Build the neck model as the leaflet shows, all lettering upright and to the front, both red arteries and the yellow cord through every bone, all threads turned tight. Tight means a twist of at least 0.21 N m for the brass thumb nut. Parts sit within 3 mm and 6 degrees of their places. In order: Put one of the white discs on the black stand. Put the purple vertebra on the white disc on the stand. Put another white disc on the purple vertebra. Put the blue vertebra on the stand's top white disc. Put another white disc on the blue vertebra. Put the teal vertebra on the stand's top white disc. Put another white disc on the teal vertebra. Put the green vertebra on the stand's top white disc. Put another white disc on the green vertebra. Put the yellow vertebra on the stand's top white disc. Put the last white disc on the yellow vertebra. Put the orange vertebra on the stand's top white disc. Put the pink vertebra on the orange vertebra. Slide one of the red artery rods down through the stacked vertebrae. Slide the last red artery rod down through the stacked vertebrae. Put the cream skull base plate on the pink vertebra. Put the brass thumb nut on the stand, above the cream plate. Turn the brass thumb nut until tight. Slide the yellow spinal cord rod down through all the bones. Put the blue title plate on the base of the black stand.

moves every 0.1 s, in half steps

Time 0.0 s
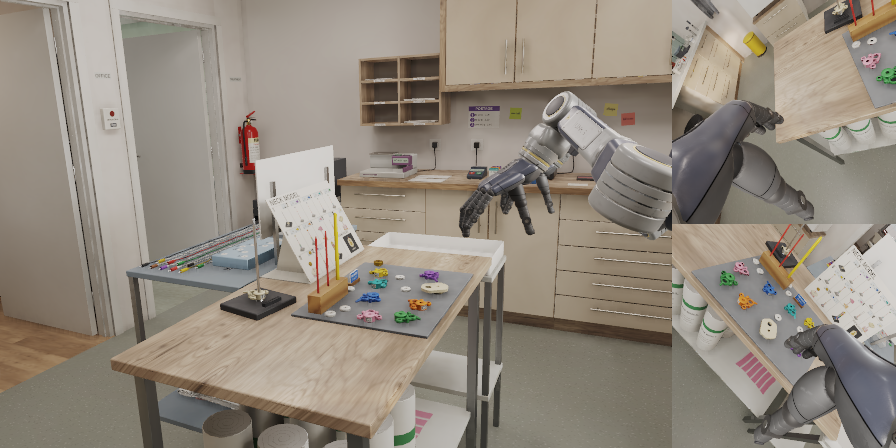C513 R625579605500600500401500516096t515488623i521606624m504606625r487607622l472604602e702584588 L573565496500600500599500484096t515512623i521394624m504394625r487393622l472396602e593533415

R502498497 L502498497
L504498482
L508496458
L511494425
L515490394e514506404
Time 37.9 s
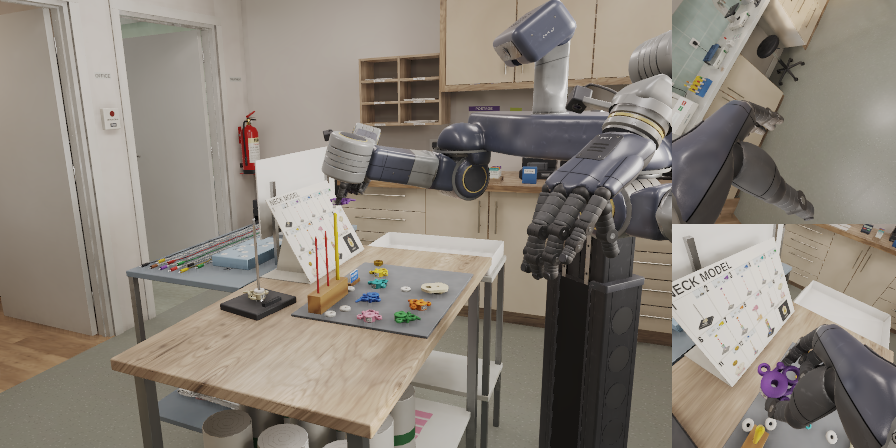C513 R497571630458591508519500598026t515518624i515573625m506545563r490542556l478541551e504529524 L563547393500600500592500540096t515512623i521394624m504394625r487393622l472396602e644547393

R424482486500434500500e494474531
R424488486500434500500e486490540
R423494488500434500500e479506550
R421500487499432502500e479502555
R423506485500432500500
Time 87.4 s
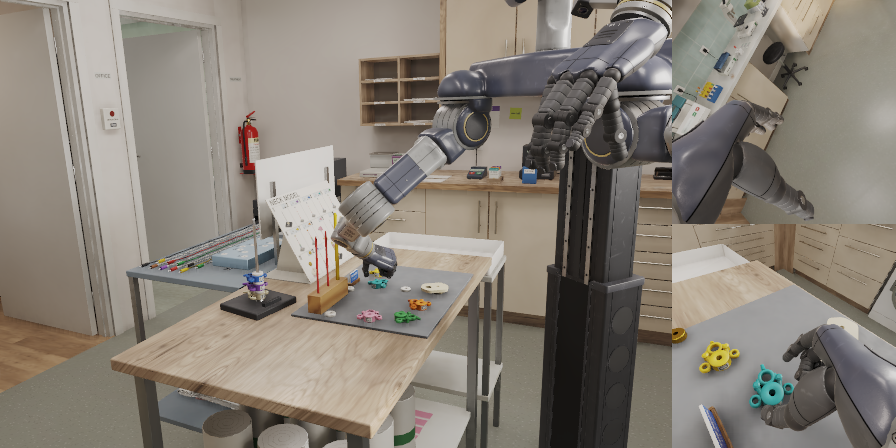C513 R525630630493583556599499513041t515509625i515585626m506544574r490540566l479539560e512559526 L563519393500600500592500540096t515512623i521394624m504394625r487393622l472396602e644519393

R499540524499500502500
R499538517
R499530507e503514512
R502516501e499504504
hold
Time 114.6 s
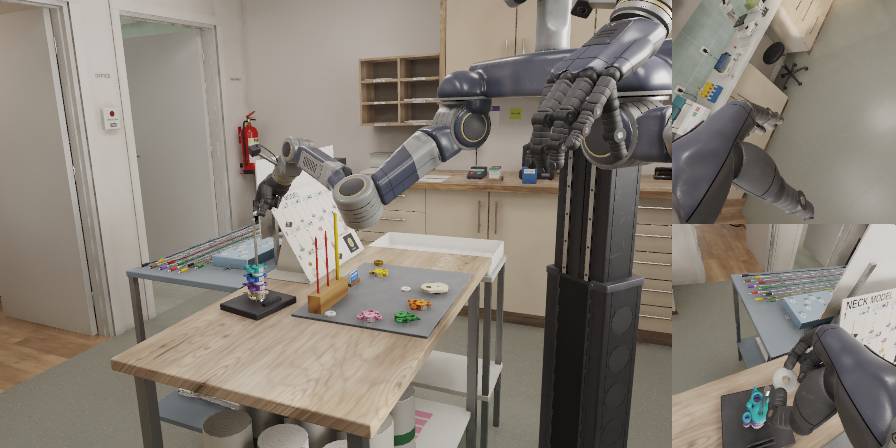C513 R440578611462591487468500595014t518525606i517564608m506544565r490542558l478541552e508555530 L563519393500600500592500540096t515512623i521394624m504394625r487393622l472396602e644519393

R493500489m500500502
R487500477
R489508479
R493514489
R498516499
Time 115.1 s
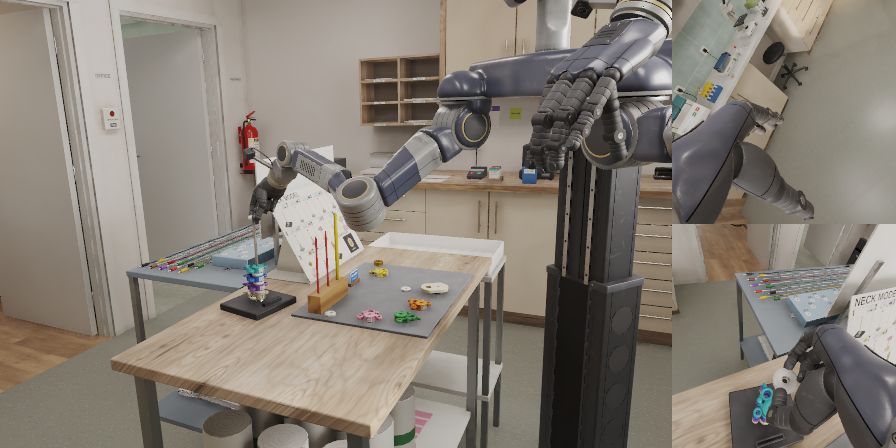C513 R437580606462591487468500595014t518525606i517564608m506544566r490542559l478541553e510556528 L563519393500600500592500540096t515512623i521394624m504394625r487393622l472396602e644519393

R502516501
R502510501
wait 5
R503498502
hold
hold
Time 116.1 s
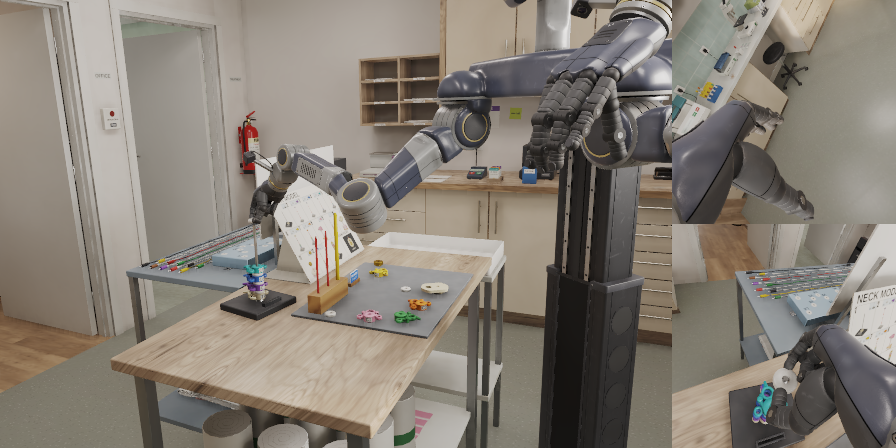C513 R437582606462591487468500595014t518525606i517564608m506544566r490542559l478541553e510557528 L563519393500600500592500540096t515512623i521394624m504394625r487393622l472396602e644519393

hold
R502524501
R502554501e514520498
R503580502e522530502
R503596502e528540507
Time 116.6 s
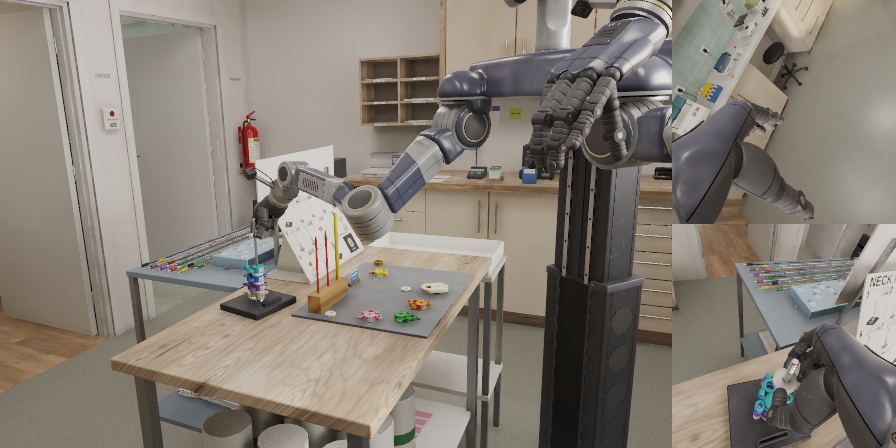C513 R438595606462591487467500595014t518525606i517564608m506544566r490542559l478541553e513561528 L563519393500600500592500540096t515512623i521394624m504394625r487393622l472396602e644519393

R503598502t500501499e527538508
R502588501
R502562501t501502499i501496498l501500500
R503538502t500501499
R502516501i501497498
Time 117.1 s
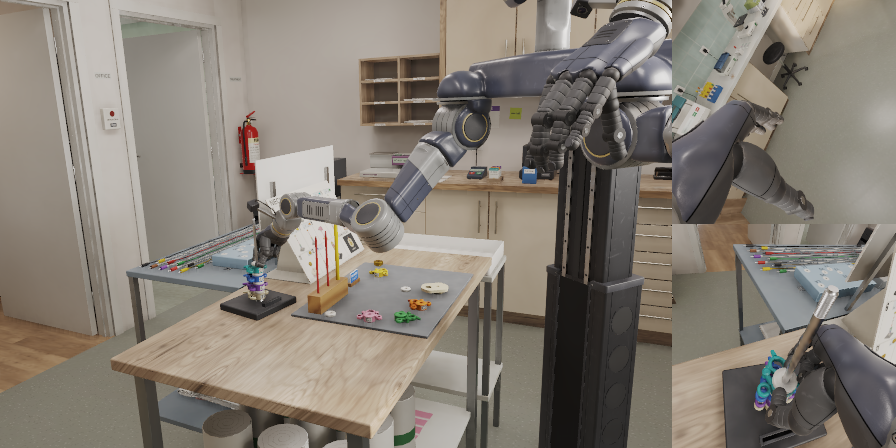C513 R437613606462591487467500595014t518525606i518564608m506544566r490542559l478541553e519569530 L563519393500600500592500540096t515512623i521394624m504394625r487393622l472396602e644519393

R502504501
hold
Rt500501500
Ri500497499
Rt500501500i500499500
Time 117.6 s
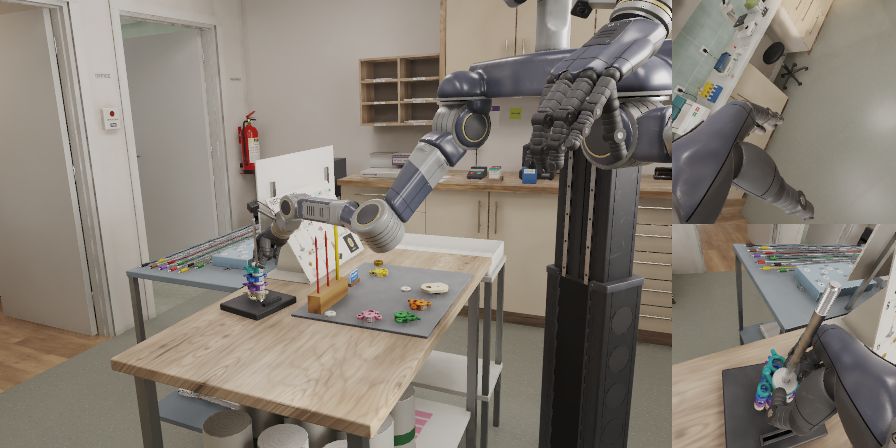C513 R437614606462591487468500595014t518525607i518564608m506544566r490542559l479541553e519569531 L563519393500600500592500540096t515512623i521394624m504394625r487393622l472396602e644519393

Rt500499499i500501500
Rt499498500i500502500
Rt500496500i500503500
hold
Rt500499500i500504500m500500502r500500502l500500501
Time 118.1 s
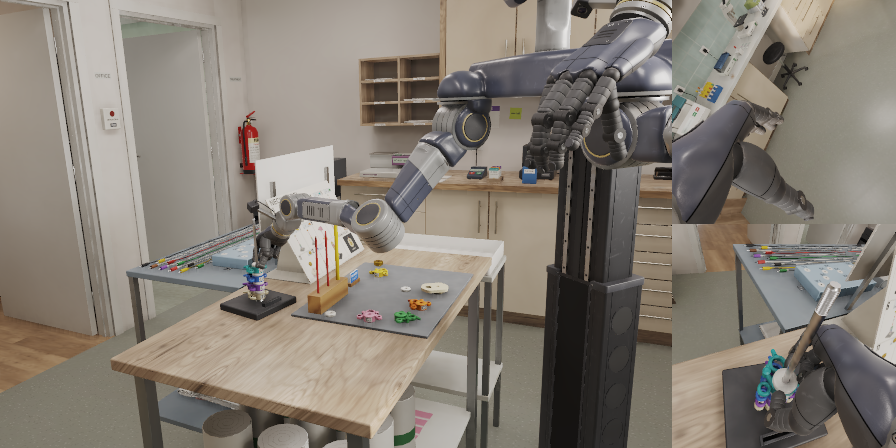C513 R437613606462591487468500595019t518522606i518568608m506544566r490542559l479541553e519569530 L563519393500600500592500540096t515512623i521394624m504394625r487393622l472396602e644519393

Rt499501500i499503500m500500505r500500503
Rm500500506r500501503l500500502
Rm500500505r500500502
R503496502r500500502l500500502
R509486505r500500502
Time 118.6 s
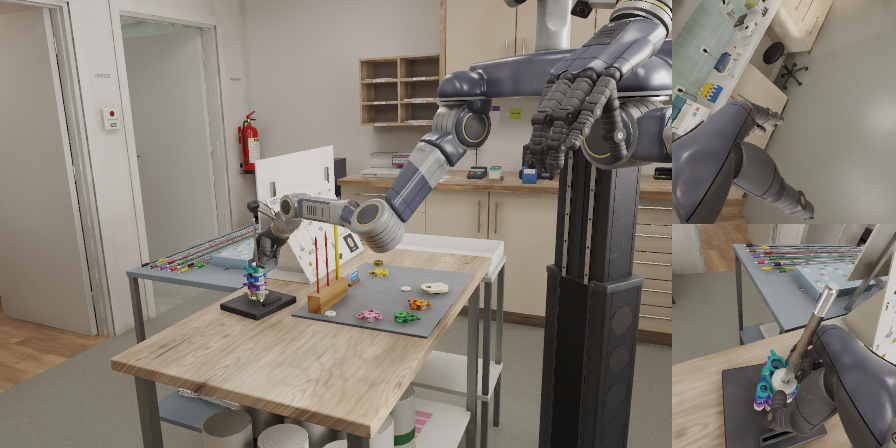C513 R438613606462591487468500595019t517523606i517570608m506544573r490542562l478541556e519569530 L563519393500600500592500540096t515512623i521394624m504394625r487393622l472396602e644519393

R518474506m500500501r500500502l500500502
R533468510
R543468516r500499501
R540476514r500499501l501500501
R530484511
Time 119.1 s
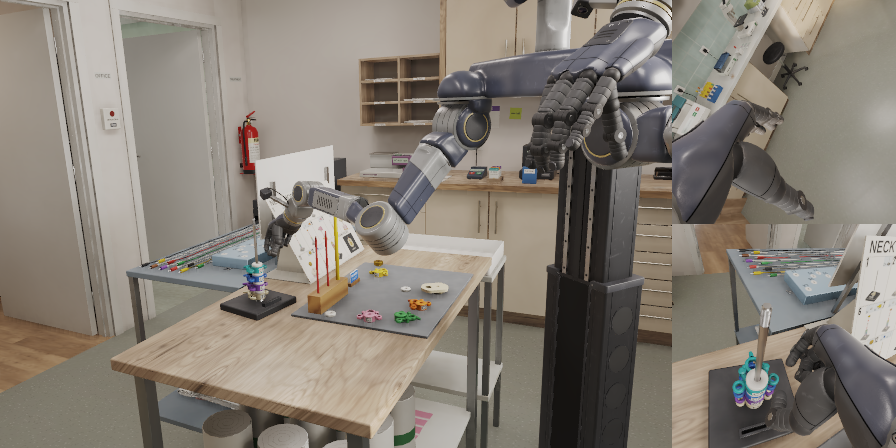C513 R446605609461591487468500595019t517523606i517570608m506544574r490541565l478540558e521570529 L563519393500600500592500540096t515512623i521394624m504394625r487393622l472396602e644519393

R515492507r500499501
Rl500499501
hold
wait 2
Rt500499504i499504506
Rt501490513i498514514
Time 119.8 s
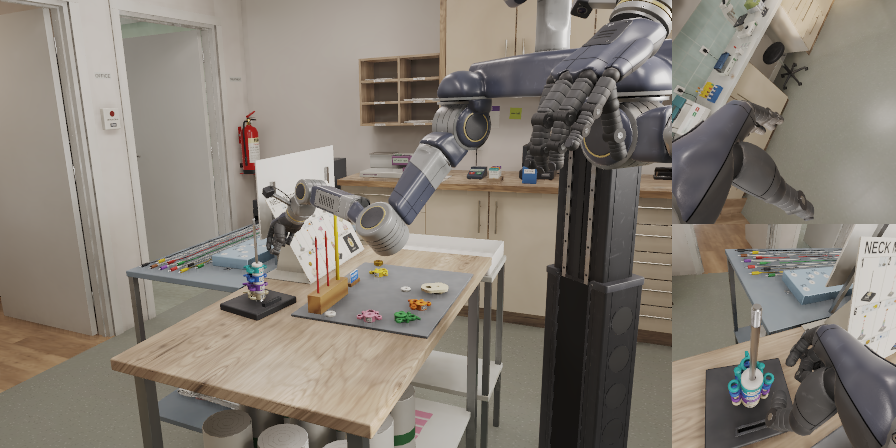C513 R447605610462591487468500595020t517523607i516571609m506544574r490540566l478540559e521571529 L563519393500600500592500540096t515512623i521394624m504394625r487393622l472396602e644519393

Rt500478517i498527516
Rt499470512i500529509
Rt499475504
Rt498486499
hold
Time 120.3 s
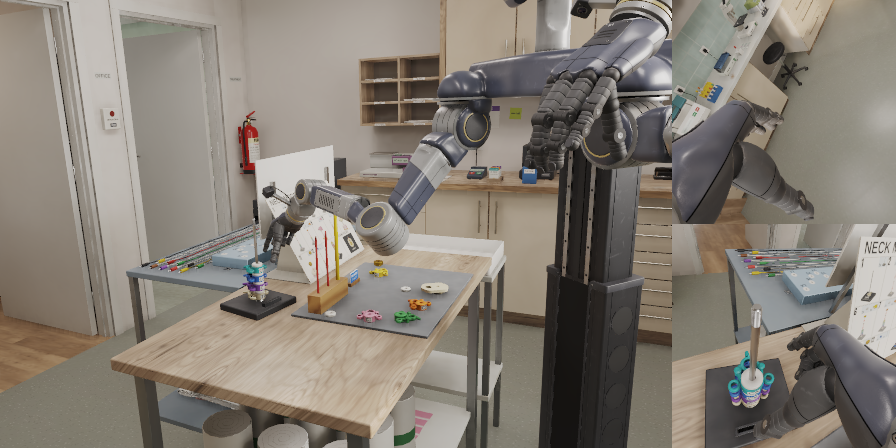C513 R447605610462591487468500595070t516490624i515605624m506544574r490540566l478540559e521571529 L563519393500600500592500540096t515512623i521394624m504394625r487393622l472396602e644519393

Ri500501500
hold
hold
hold
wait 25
R505490481500504500500t500513501i500493501
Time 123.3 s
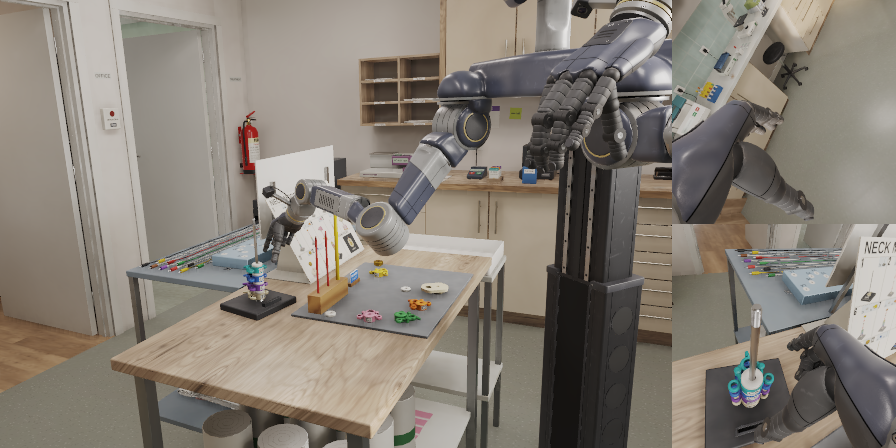C513 R448605609462591487468500595071t515489623i515605624m506544574r490540566l478540559e521571529 L563519393500600500592500540096t515512623i521394624m504394625r487393622l472396602e644519393

R509478453500508500500t500517501i500488501e517490455
R515470420500516500500t500516501i500488501e534484430
R526466399500524500500t500507500i500493499e553484417
R545470391500530500500i500495499e574486413
R564480393500538500500t500508500i500497500m500500499
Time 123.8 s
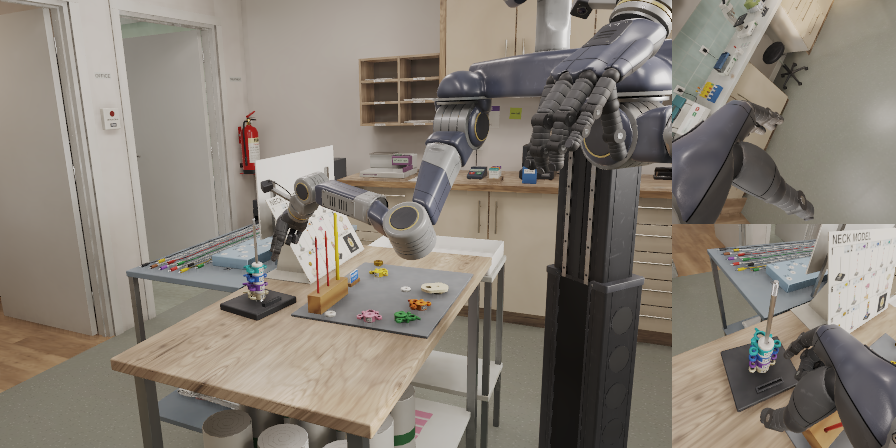C513 R455597585459591496489500599045t515506624i515589625m506544574r490540566l478540559e533568511 L563519392500600500592500540096t515512623i521394624m504394625r487393622l472396602e644519393

R583496408498544499500t500503500i500497500m500499500
R599510426498550499500t500503500i500497500m500499500
R610526447500552500500t500505500i500492500m500500499r500500499l501500499
R614538465500552500500t500499500i500498500m500501500r500500501l501500501e592502481
R617544478498550499500e580496486
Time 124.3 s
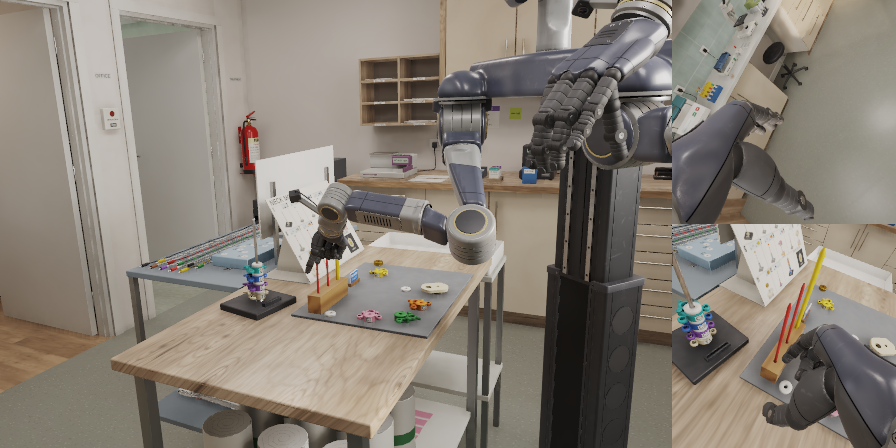C513 R480602569459591513530500595036t515512624i515582625m506543573r490540566l479540559e561568499 L563519392500600500592500540096t515512623i521394624m504394625r487393622l472396602e644519393

R616548485498550499500m500500501r500500501e571494490
R618550489500550497500e563490494
R618552489500550497500e557484492
R617552490498550499500e549480490
R617552490498550499500e541478489
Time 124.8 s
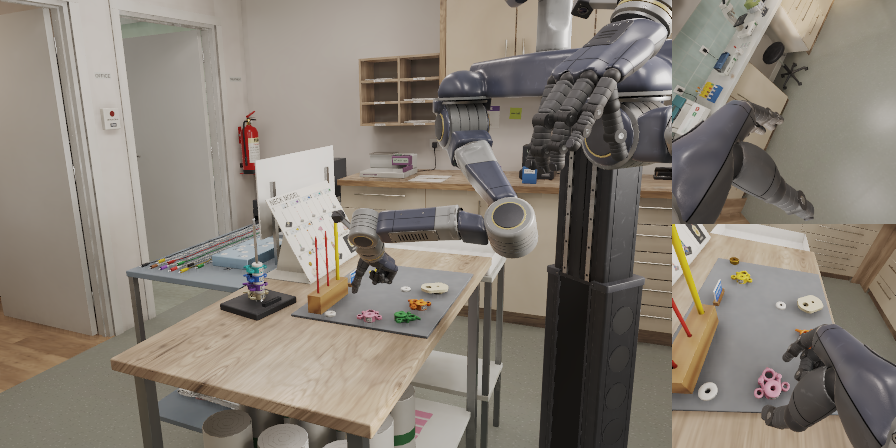C513 R513615566469590529569500572040t515509624i515585625m506544574r490540567l479539560e580565497 L563519392500600500592500540096t515512623i521394624m504394625r487393622l472396602e644519392

R613548489498548499500e534474489
R605546489498546499500
R583536492500536497500
R557524496500524497500
R528512499498512499500
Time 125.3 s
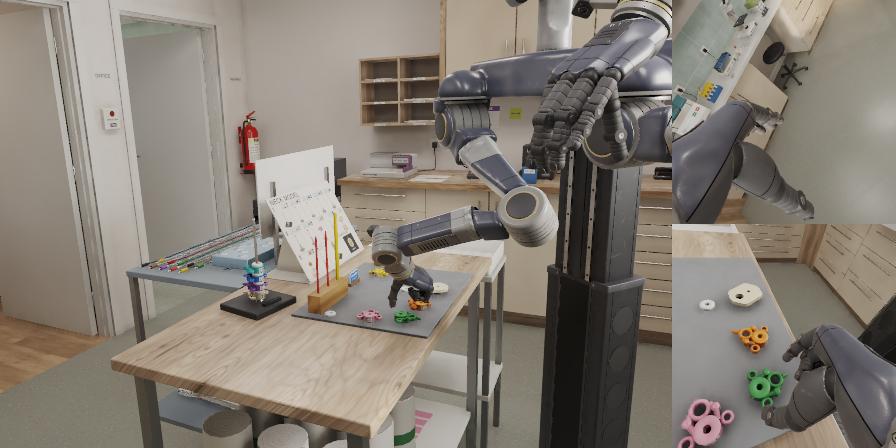C513 R538626563482590539591500542040t515509624i515585625m506544574r490540567l479539560e587559495 L563519392500600500592500540096t515512623i521394624m504394625r487393622l472396602e644519392

R509504502
hold
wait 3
R499502504
hold
hold
